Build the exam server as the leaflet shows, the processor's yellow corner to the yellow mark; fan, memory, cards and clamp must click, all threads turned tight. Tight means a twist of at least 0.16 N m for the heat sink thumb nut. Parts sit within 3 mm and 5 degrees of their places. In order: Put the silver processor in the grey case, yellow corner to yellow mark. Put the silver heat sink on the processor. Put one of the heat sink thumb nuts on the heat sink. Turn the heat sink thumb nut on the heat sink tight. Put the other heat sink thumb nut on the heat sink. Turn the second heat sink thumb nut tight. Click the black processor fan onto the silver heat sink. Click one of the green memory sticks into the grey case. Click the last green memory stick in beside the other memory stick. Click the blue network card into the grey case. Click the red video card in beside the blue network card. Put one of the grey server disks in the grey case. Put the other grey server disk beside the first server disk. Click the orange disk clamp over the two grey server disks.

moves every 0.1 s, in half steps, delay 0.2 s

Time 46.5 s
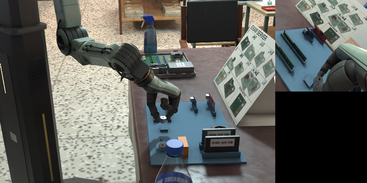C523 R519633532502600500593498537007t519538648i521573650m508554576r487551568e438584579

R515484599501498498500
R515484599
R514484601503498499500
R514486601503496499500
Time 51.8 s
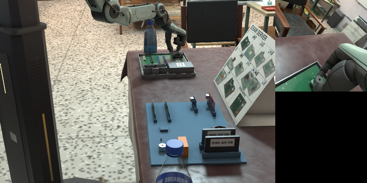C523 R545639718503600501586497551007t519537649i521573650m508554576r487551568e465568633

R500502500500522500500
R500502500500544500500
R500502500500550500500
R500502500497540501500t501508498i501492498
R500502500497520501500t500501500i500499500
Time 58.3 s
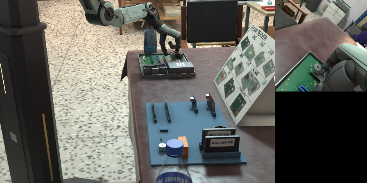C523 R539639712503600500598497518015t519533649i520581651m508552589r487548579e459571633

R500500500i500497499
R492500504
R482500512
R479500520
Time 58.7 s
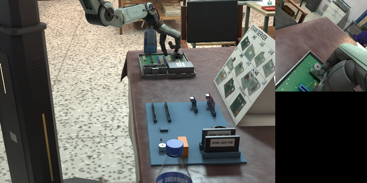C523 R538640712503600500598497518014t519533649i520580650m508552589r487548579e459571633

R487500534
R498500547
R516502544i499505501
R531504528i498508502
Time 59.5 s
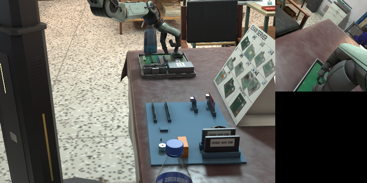C523 R542640720502600500598498518015t519533649i520582651m508552590r487548579e464564642

R495500468
R485500468i500498499
R477500477i500496499
R472500491i500495499
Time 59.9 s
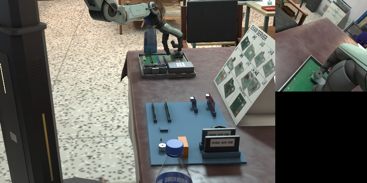C523 R541640714502600500598497518017t519533649i519585651m508552590r487548579e461569635

R473500508i500495499
R478500522
R488500535i500495499
R501500549
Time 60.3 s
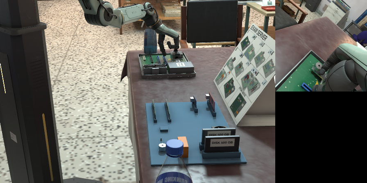C523 R536640713503600500599497517016t519533649i520582650m508552590r487548579e458571633

R517502550i499502501
R531504533i498507502
R538502509i498508502
R529498489i498506501
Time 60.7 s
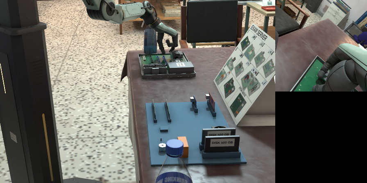C523 R538640722503600500598497518012t519533649i521575649m508552590r487548579e462565641

R517496475i499504501
R504498469i499502500
R492500468
R484502470i500497499
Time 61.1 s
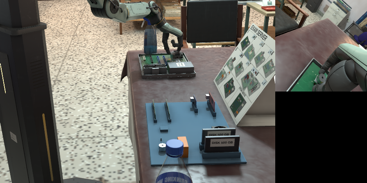C523 R543639718503600500598497518016t519533649i520584651m508552590r487548579e464566639

R477502477i500495499
R471500493i500494499
R472500510i500495499
R479500524
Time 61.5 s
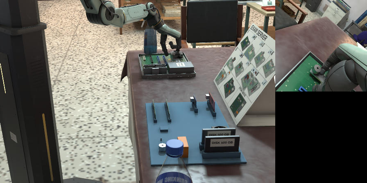C523 R538640713503600500598497518016t519533649i520583651m508552590r487548579e459571633

R490500539i500494499
R504500548i500497499
R521500543i499504501
R533502527i498508502
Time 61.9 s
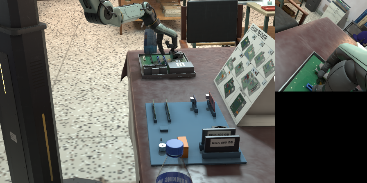C523 R535639718503600500598497518010t519533649i522571648m508552589r487548579e459568637

R535500505i498509502
R528498487i498507501
R517498475i499506501
R505500467
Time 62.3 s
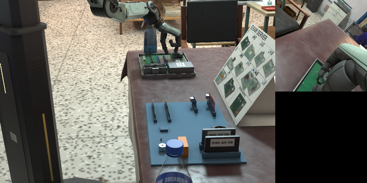C523 R542640720502600500598498519015t519533649i520581650m508552590r487548579e464564641

R495500465
R482500469i500497499
R475500480i500496499
R473500497i500495499
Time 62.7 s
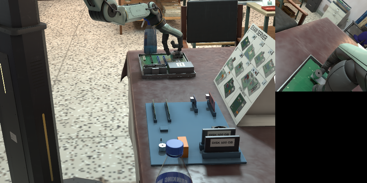C523 R541640714502600500598498518017t519533649i520585651m508552590r487548579e461569635

R475500512
R480500525i500495499
R489500541i500494499
R504500551i500495500
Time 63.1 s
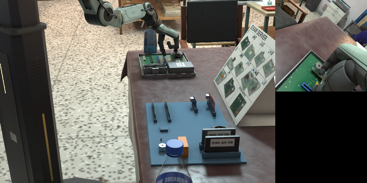C523 R536640713503600500599497517015t519533649i520582650m508552590r487548579e458570634

R522502546i499503501
R533504527i498507502
R537500503i498507501
R527496485i499505501
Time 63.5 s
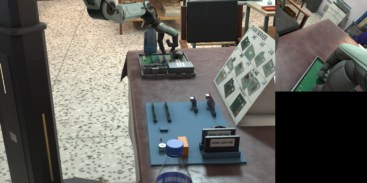C523 R540640722502600500598498518013t519533649i521577650m508552590r487548579e462565641

R513496473
R505500475
R502502487i500498499
hold
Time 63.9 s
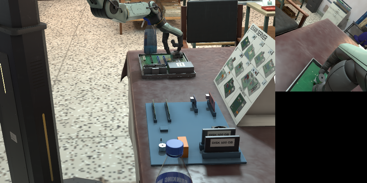C523 R543639718503600500598497518016t519533649i520583651m508552590r487548579e464566639

Ri500497499
R498500499i500496499
R502500501
R511500505i500495499
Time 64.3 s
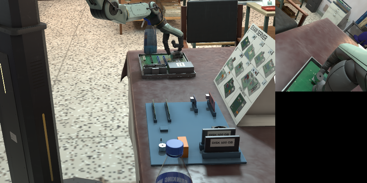C523 R543640717503600500598497518016t519533649i520582650m508552590r487548579e464566638

R514498507500494500500
R509498504500482500500i500498500
R503498502500472500500i500501501
R500500500502468501500
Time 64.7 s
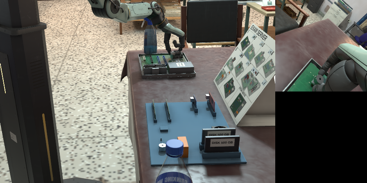C523 R545640718502600500597498525014t519533649i520578650m508552589r487548579e465565639

R501500498503468499500i500501500
R500500500501468498500
R500500500500470500500
R500500500502470501500
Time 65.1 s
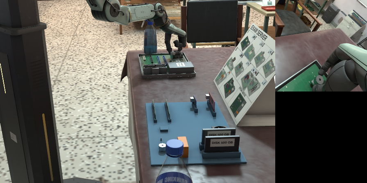C523 R545640719503600501588497548014t519533649i521579650m508552590r487548579e466567634

R502498501502470501500
R501498498500468500500
R500500500500474500500
hold
